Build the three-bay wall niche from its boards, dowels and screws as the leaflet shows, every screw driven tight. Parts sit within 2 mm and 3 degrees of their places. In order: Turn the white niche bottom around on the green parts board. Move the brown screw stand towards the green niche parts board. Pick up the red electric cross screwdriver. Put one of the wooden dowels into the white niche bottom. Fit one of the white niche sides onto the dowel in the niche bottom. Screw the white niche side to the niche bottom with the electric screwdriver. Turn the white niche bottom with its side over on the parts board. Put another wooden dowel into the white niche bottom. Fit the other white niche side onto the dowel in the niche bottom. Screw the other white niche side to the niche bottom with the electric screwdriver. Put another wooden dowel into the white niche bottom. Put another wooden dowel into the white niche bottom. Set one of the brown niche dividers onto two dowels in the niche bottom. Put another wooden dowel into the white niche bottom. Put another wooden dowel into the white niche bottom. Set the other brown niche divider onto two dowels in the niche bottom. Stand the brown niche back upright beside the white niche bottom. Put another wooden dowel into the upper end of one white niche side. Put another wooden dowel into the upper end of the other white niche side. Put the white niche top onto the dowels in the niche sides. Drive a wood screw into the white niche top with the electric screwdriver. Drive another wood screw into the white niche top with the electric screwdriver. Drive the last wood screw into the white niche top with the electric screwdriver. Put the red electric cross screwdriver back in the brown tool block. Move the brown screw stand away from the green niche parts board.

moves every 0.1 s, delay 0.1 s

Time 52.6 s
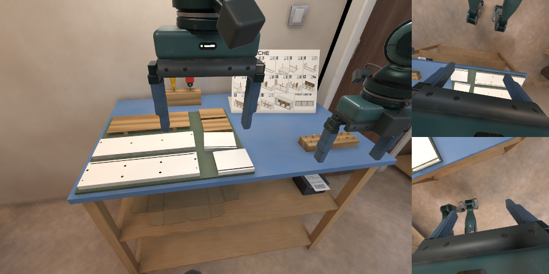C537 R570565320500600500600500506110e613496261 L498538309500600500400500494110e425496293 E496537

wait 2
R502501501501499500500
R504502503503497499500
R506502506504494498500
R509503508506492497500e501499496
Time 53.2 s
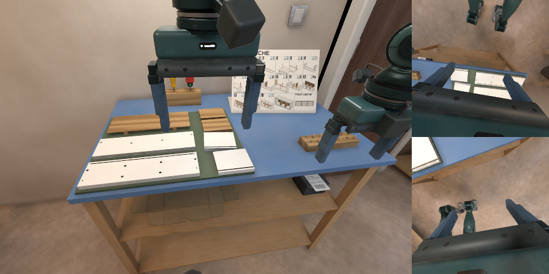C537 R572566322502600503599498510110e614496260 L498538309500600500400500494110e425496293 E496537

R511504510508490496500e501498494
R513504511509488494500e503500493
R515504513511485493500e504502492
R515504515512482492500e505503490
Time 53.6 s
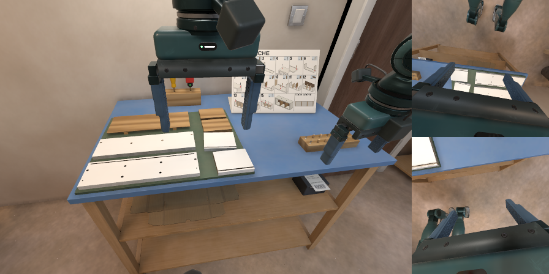C537 R576567326507599515596490524110e615496258 L498538309501600500400501494110e425496293 E496537

R515502516513479491500e504503490
R514501517513477489500e505504489
R513500517514475488500e506505489
R510499517514472486500e507506488
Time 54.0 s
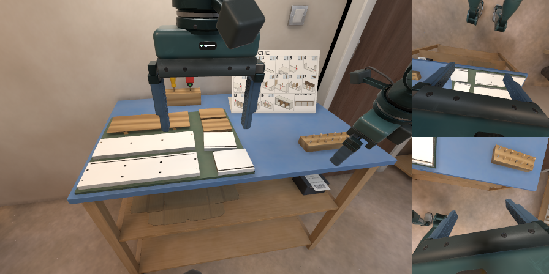C537 R583568333512592537581470550110e617497254 L498537309501600500400501494110e425496293 E496537

R506497516515469484500e506506488
R501496516515467482500e507508487
R496493514516466481500e507509487
R491491512517465480500e508510486
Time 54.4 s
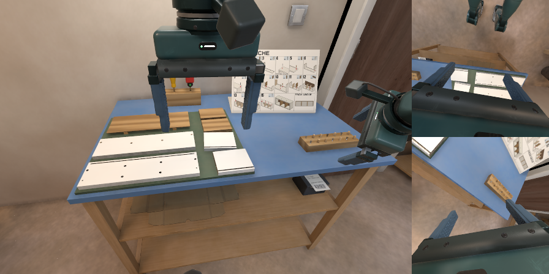C537 R584567340510579561541441570110e620500249 L498538309501600500400501494110e425496293 E496537

R486488510518464480500e508512485
R481486509520465480500e509515486
R476483507522466481500
R473480504523468484500
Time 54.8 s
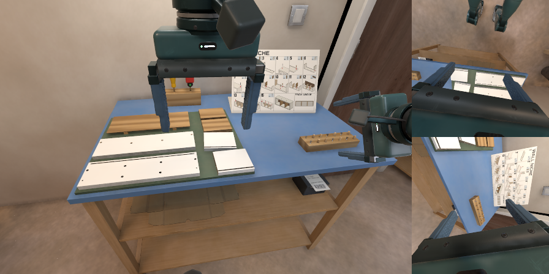C537 R577562344491557581484419556110e623506242 L498538309501600500400501494110e425496293 E496537

R473477502524471488500
R472474501525473491500
R472474499524474494500
R473477496522475496500
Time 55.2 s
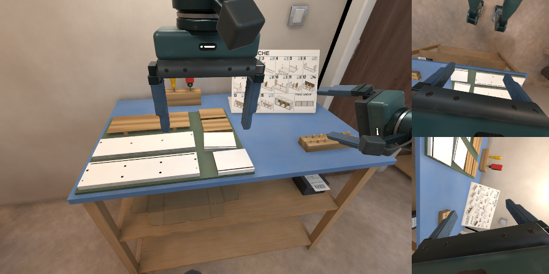C537 R563550345457526587453412504110e629520237 L498538309501600500400501494110e425496293 E496537

R473482493519475496500
R471489490516475495500e504528509
R470498487514475492500e503528513
R469507485512475489500e503525515
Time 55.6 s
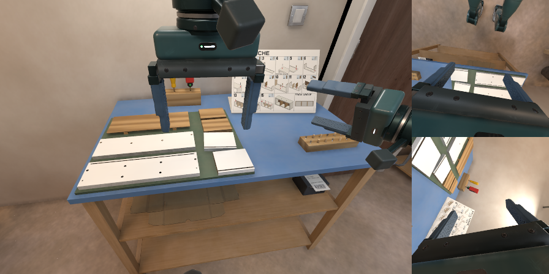C537 R553545341432512572452418468110e631529238 L498538309501600500400501494110e425496293 E496537

R470514483511476486500e501521518
R473521483509477483500
R477526485507478481500e498517522
R482530487506479479500e496511524 Le500498500
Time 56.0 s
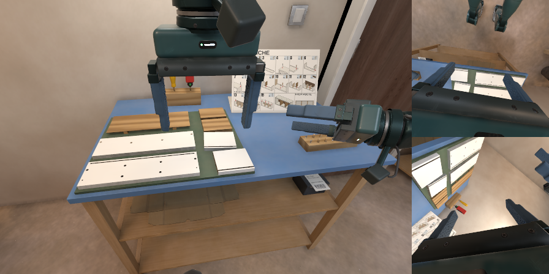C537 R540552334414520547452436439110e631539246 L498537309501600500400501494110e425496293 E496537

R488532490506481478500e496507525
R492536491506481474500e495503527
R498535495504484474500e495500524
R504532499503488476500e495498521
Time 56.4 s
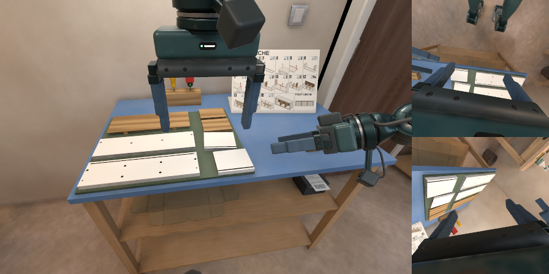C537 R536568330417550523454460421110e629542258 L498538309500600500400500494110e425496293 E496537

R508528502503490477500e495495520
R512524505504492477500e494494518
R515520506503494478500e495495516
R516517507503496480500e495495514
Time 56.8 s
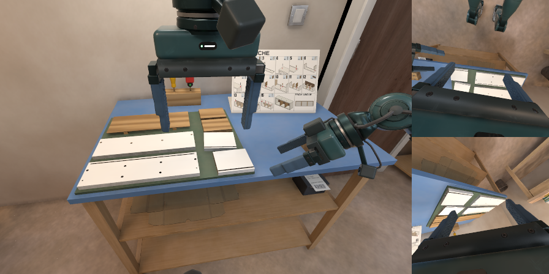C537 R541579331435574517454480413110e626540266 L498538309500600500400500494110e425496293 E496537

R516514508503497482500e495492513 Le501500500
R515510509503497484500e495492511
R514506508502498486500e495494510
R512504506501499489500e497496507
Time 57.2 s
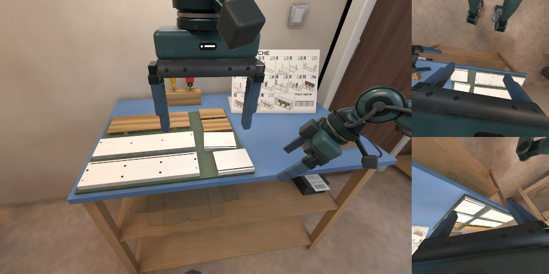C537 R547583335453586518455494411110e624538270 L498538309500600500400500494110e425496293 E496537

R509503505501500492500e498496504
R506502503501500495500
R503501502501500497500
hold
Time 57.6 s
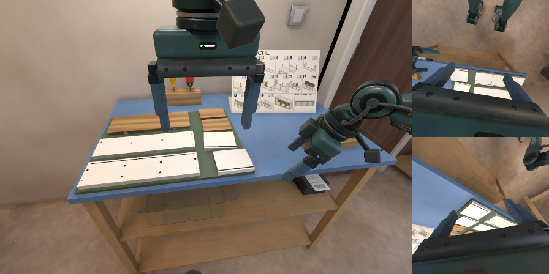C537 R551584337462591519455500411110e623536272 L498537309500600500400500494110e425496293 E496537

hold
L492495489
L482491477
L470493466
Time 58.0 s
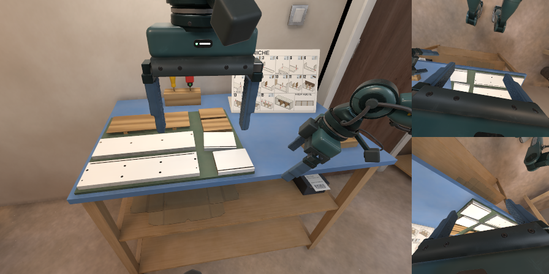C537 R550584337462591519455500411110e623536272 L494536305501600500400501494110e421495291 E496537

L461500460
L454507461
L451512467499499500500e450510477
L454517479499493500500e454513477
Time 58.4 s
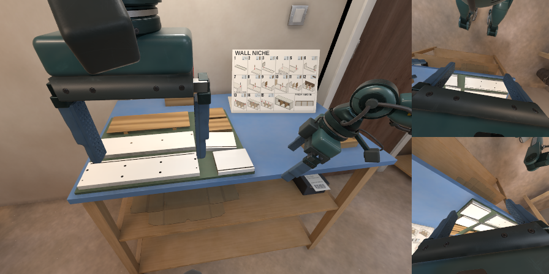C537 R550584337462591519455500411110e623536272 L478537290501600501400501494110e407496286 E496537

L460519490499486501500e461515479
L469517499499477501500e472512482
L478513505499470501500e480507485
L484511508500467500500e486504488
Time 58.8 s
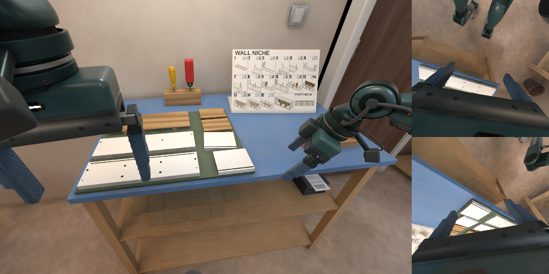C537 R550584337462591519455500411110e623536272 L462545288501600500407501463110e388502275 E496537

L486512510500466500500e489503490
L487511511500467500500e492503492
L489511512500467501500e493503494
L490510513500467500500e495502494
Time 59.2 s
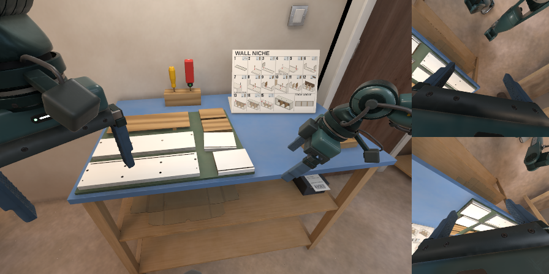C537 R550584337462591519455500411110e623536272 L457549292501600500432500427110e385503272 E496537

L491510514500467500500e496501495
L492510515500467500500
L493510516500467500500
L493511516500467500500
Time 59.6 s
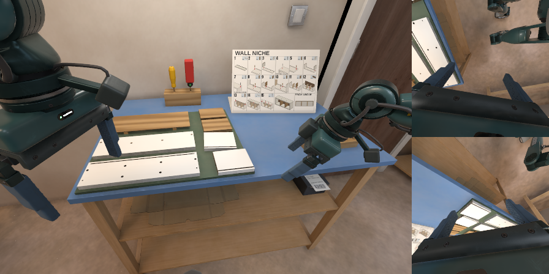C537 R550584337462591519455500411110e623536272 L453554299501600500481500402110e383504270 E496537

L493511516500466501500
L494511517500467500500e502497500
L495511518501467500500
L495510518501466500500
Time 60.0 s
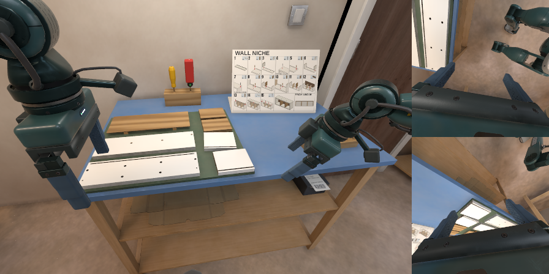C537 R550584337462591519455500411110e623536272 L450559305501600500525499403110e383504271 E496537

L495510518500467501500
L496511519500467500500
L497511519500467500500
L496511520500467500500e507497506
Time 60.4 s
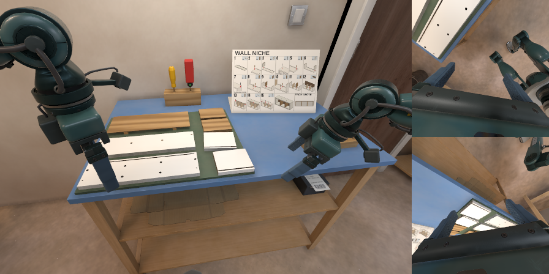C537 R550584337462591519455500411110e623536272 L448563313501600500569499427110e384504273 E496537

L497511521500467500500e508496506
L497512521501467500500e508497507
L498512520501467501500
L498512520500467501500
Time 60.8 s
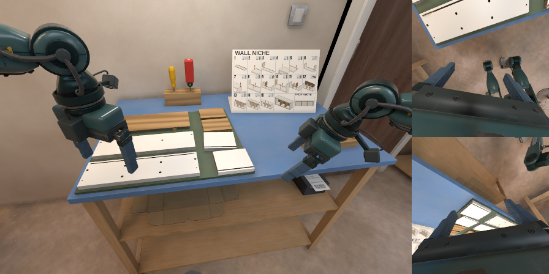C537 R550584337462591519455500411110e623536272 L447569323500600500597500475110e389503277 E496537

L498513521500467500500
L498513522501467500500
L498513522501467500500
L499513522500467500500
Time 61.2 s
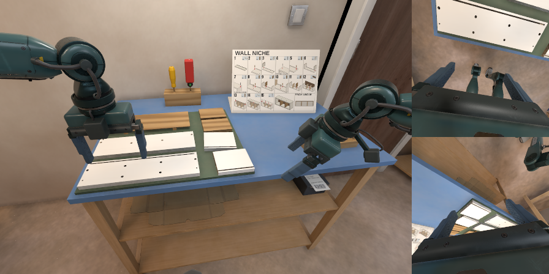C537 R550584337462591519455500411110e623536272 L446575333500600500597500525110e393504282 E496537

L500514522500467500500e514500512
L500514521501467501500e512505513
L500515521501467500500e508512514
L499517521500467500500
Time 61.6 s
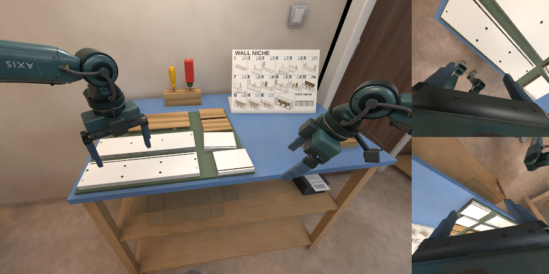C537 R550584337462591519455500411110e623536272 L446580341500600500577500564110e397505286 E496537

R500500500 L500517521500467500500
L501518520501467500500e509515513
L500519519501467500500e508518513
L499521517500467500500
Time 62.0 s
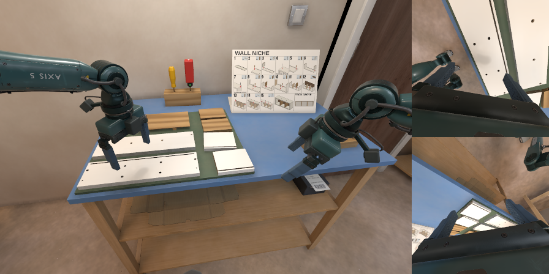C537 R550584337462591519455500411110e623536272 L446588350500600500537500593110e401511292 E496537

L501522515500468500500
L501522511500472500500e506515509
L500520506501477501500e502516507
L499512502501487501500
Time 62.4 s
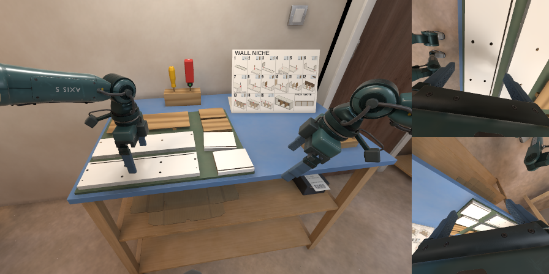C537 R550584337462591519455500411110e623536272 L447598355500600500489500599110e406519297 E496537

L501504501500496500500
hold
L500500500500500500500
hold
hold
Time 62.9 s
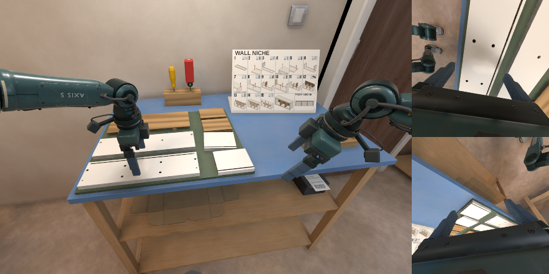C537 R550584337462591519455500411110e623536272 L447599356500600500485500599110e406520298 E496537

L500510500
L501519501500500499500
L501523502
L501520502
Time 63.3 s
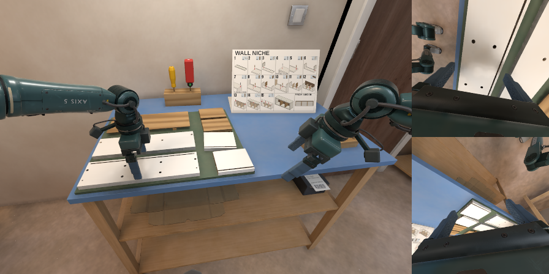C537 R550584337462591519455500411110e623536272 L447605356501600500485500599110e406523299 E496537

L501517500500501500500
L500513500
L500507500
hold
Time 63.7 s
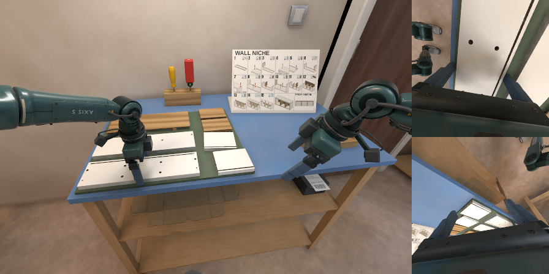C537 R550584337462591519455500411110e623536272 L447611356501600500486500599110e407526300 E496537

hold
hold
L499500500500500500460
L499500500500500500460
L500500500500500500460
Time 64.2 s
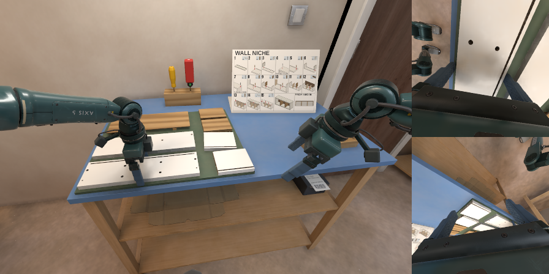C537 R550584337462591519455500411110e623536272 L447611356501600500486500599105e407526300 E496537

L500500500500500500460
L500500500500500500490
L500500500500500500490
L500499500500500500490
L501491500
L501480500500502500500
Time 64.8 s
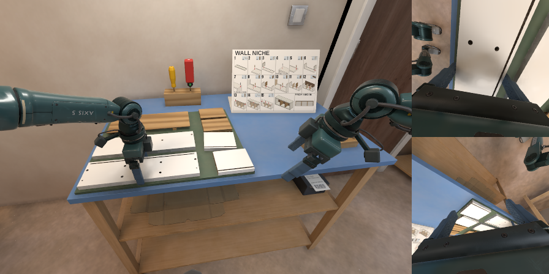C537 R550584337462591519455500411110e623536272 L447610356501600499486501599099e407526300 E496537

L501468500500510499500
L501461499500519499500
L500457500500527500500
L500457500500531500500
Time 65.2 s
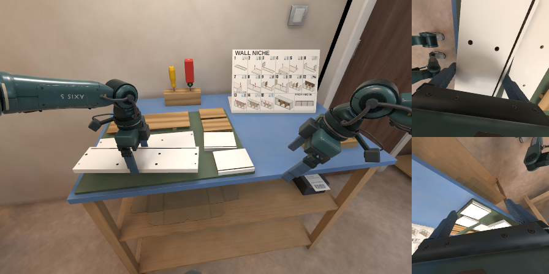C537 R550584337462591519455500411110e623536272 L447597356501600500507500600099e405521298 E496537

L500460500500533500500
L500464499500533500500
L500469499500533500500
L500472500501534500500
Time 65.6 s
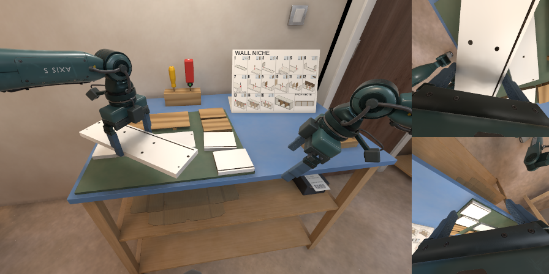C537 R550584337462591519455500411110e623536272 L447581356501600499554500584099e404516295 E496537

L500478500500533500500e500493497
L500481499500533500500e501494498
L501485499500533499500e500497499
L500490499500534500500e499500499
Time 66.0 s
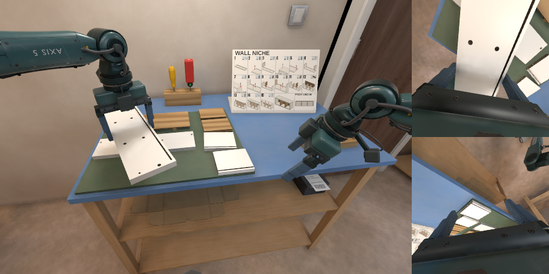C537 R550584337462591519455500411110e623536272 L447572355501600499588500547099e404513294 E496537

L500494500500533500500e499502500
L500498499500533500500e498503500
L500502500501533500500
L500506499500533500500
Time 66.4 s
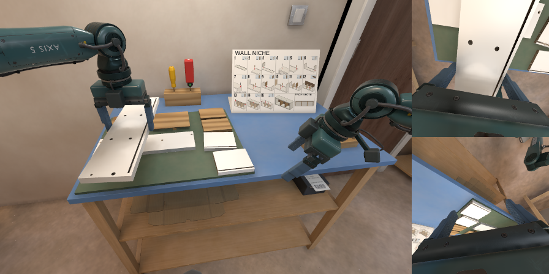C537 R550584337462591519455500411110e623536272 L447570355501600500600499498099e403514294 E496537

L500511499500533500500
L500515500500533500500
L500519500500533499500
L500523499500533500500
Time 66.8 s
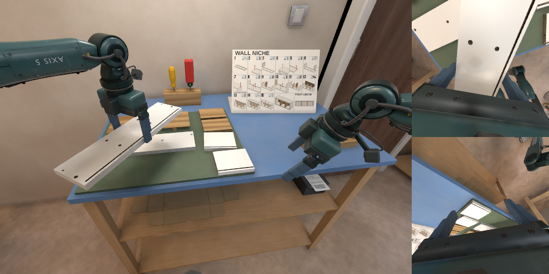C537 R550584337462591519455500411110e623536272 L447578355501600500583499444099e402519295 E496537

L500527499500533500500
L500531499500533500500e499513503
L500536500500533500500
L500538500500532500500
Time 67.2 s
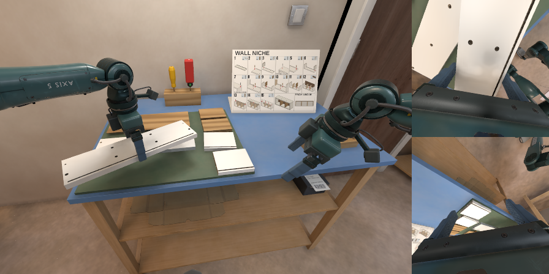C537 R550584337462591519455500411110e623536272 L447589355500600500551500414099e401524296 E496537

L500536500500528500500
L500529500501521500500
L500515499501511500500
L500504499
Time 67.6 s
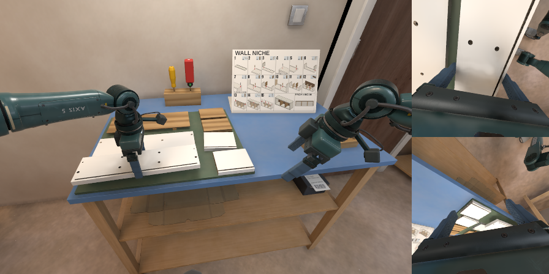C537 R550584337462591519455500411110e623536272 L447604355500600500516500401099e401532298 E496537

hold
L500499500500500500500
hold
L500499500
L501506500500501500500
L501513500
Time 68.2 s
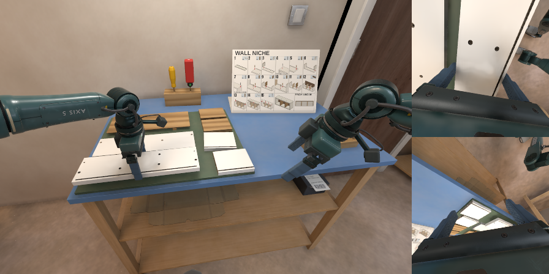C537 R550584337462591519455500411110e623536272 L447605355500600501514500401099e401533298 E496537

L500515500500501500500
L500512500500501500500
L500509500
L500506500
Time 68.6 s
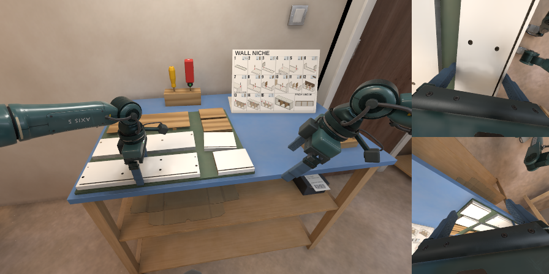C537 R550584337462591519455500411110e623536272 L447611355500600500513500401099e402536298 E496537

hold
hold
hold
L500504499499500500510
hold
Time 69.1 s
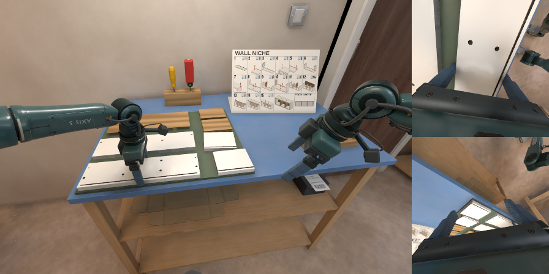C537 R550584337462591519455500411110e623536272 L447611355500600501513501401099e402536298 E496537

hold
R500500500 L500502500
L500495499
L500482500500501500500
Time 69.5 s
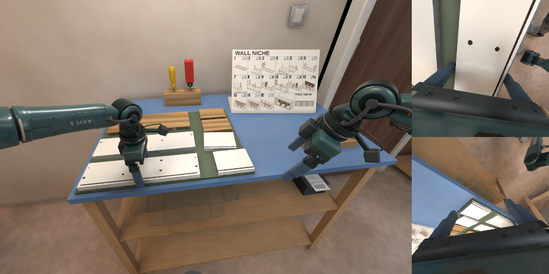C537 R550584337462591519455500411110e623536272 L447612355500600500513500401109e402536299 E496537

L500470501
L500466501
L500474500
L500487499
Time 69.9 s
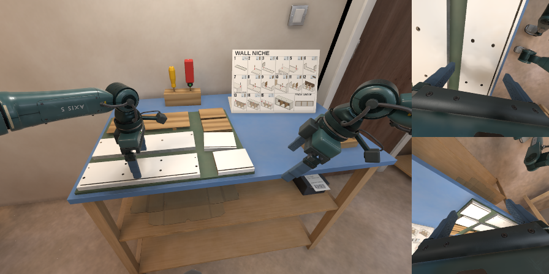C537 R550584337462591519455500411110e623536272 L447600355500600501512501401109e401532298 E496537

hold
hold
hold
B504500502
B516500506
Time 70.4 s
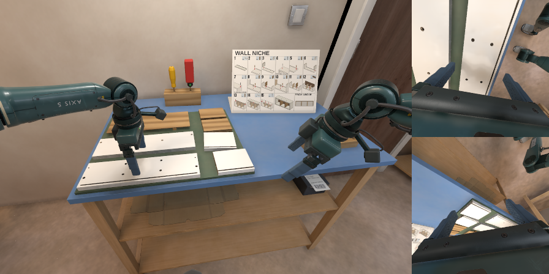C537 R550584337462591519455500411110e623536272 L447598355500600500512500401109e400530297 E496537

B531500511
B545500516
L500502502 B552500519
B552499519
